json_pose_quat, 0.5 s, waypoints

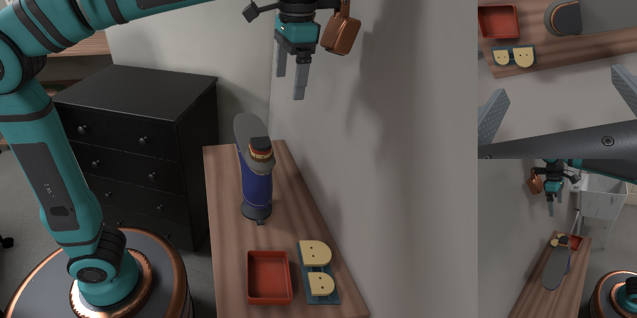R 593 -25 432, 0 0 -100, 0 100 0, 110. Camera 389 -580 672, 14 78 -61, 98 -17 0
{"arm": {"position": [0.593, -0.025, 0.432], "rotation": [0.000, 0.000, 1.000, 0.000], "gripper": 0.110}}

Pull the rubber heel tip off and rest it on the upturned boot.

{"arm": {"position": [0.562, -0.032, 0.414], "rotation": [0.036, 0.004, 0.999, 0.001]}}
